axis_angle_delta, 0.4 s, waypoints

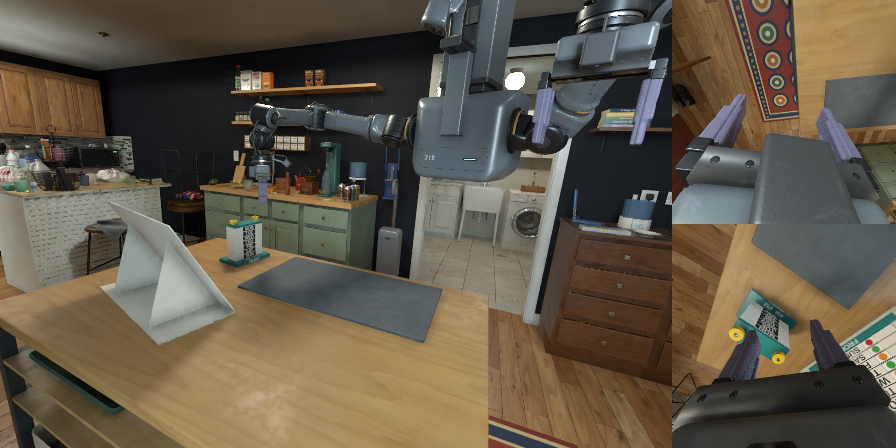R 461 -520 255, 0 0 -100, 52 85 0, 65. L 542 374 470, 0 0 -100, 0 -100 0, 94. Base. Camera 1086 425 432, -72 -66 -23, -68 73 5

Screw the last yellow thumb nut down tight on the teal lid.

done
